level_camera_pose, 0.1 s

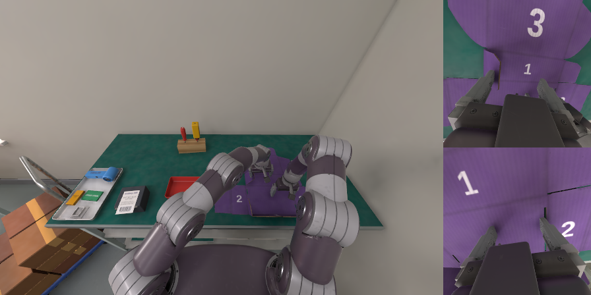R 329 746 404, 0 100 1, 100 0 -1, 94. L 218 683 489, 19 96 19, 98 -19 -6, 94. Base. Head 1 44. Camera 761, 0 70 72, 100 0 0
R582686351500600501600500499094 L554671372519596519598481494094 B500500500 E500500

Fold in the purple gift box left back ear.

R582689351500600501600500499094 L559674372529594519596472492094
